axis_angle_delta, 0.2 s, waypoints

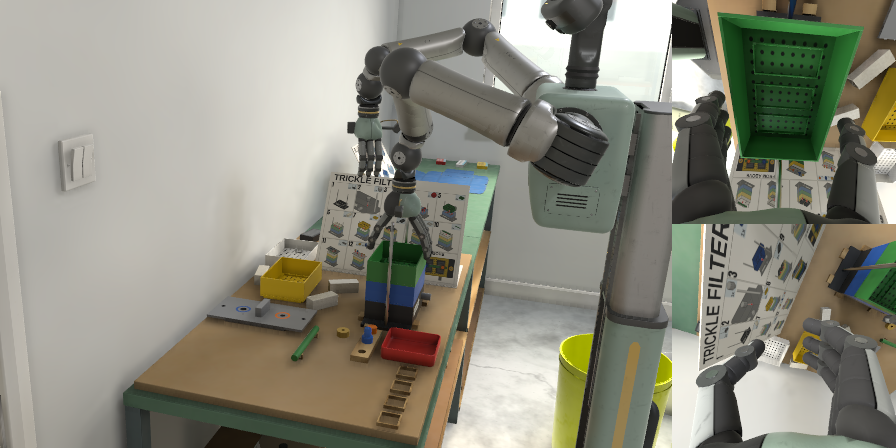R 574 -341 330, -1 -1 -100, -45 89 0, 44, tips 0 -32 145, 23 30 147, 0 30 147, -23 30 147. L 423 -107 189, 0 0 -100, 100 0 0, 126, tips 0 75 145, 23 -73 147, 0 -73 147, -23 -73 147. Base. Camera 151 1503 739, 25 -92 -29, -96 -28 4

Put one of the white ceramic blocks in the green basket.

right position: 0.0 0.0 0.0; gripper: 4.4; thumb: 0.0 0.0 0.0; index: 0.0 0.0 0.0; middle: 0.0 0.0 0.0; ring: 0.0 0.1 0.0
left position: 0.1 0.0 1.1; thumb: 0.0 0.0 0.0; index: 0.0 0.1 0.0; middle: 0.0 0.0 0.0; ring: 0.0 0.0 0.0
base: 0.0 0.0 0.0
